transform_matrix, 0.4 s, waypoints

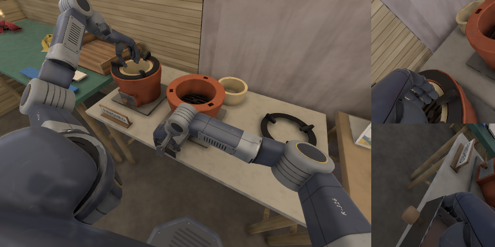R 361 260 63, 13 -15 -98, 3 99 -15, 85, tips 16 -2 125, 21 98 125, 4 98 126, -12 97 122, -29 95 107. L 540 550 266, -1 0 -100, -95 31 1, 38, tips 15 -20 124, 21 -73 125, 4 -73 125, -12 -73 122, -27 -76 109. Base. Camera 101 40 601, 56 30 -77, 47 -88 0
right matrix: -0.991 0.030 0.127 0.361 0.011 0.989 -0.148 0.260 -0.130 -0.145 -0.981 0.063; gripper: 0.085; thumb: 0.016 -0.002 0.125; index: 0.021 0.098 0.125; middle: 0.004 0.098 0.126; ring: -0.012 0.097 0.122; little: -0.029 0.095 0.107
left matrix: -0.309 -0.951 -0.009 0.540 -0.951 0.309 0.003 0.550 0.000 0.009 -1.000 0.266; gripper: 0.038; thumb: 0.015 -0.020 0.124; index: 0.021 -0.073 0.125; middle: 0.004 -0.073 0.125; ring: -0.012 -0.073 0.122; little: -0.027 -0.076 0.109
base: 0.000 0.000 0.000

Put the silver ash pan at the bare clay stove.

right matrix: -0.978 -0.017 0.207 0.395 -0.048 0.988 -0.146 0.251 -0.202 -0.152 -0.967 0.055; gripper: 0.070; thumb: 0.014 0.040 0.123; index: 0.021 0.068 0.125; middle: 0.004 0.084 0.125; ring: -0.012 0.091 0.123; little: -0.028 0.094 0.107
left matrix: -0.309 -0.951 -0.009 0.539 -0.951 0.309 0.004 0.550 -0.001 0.009 -1.000 0.266; thumb: 0.015 -0.021 0.124; index: 0.021 -0.074 0.125; ring: -0.012 -0.074 0.122; little: -0.028 -0.076 0.109
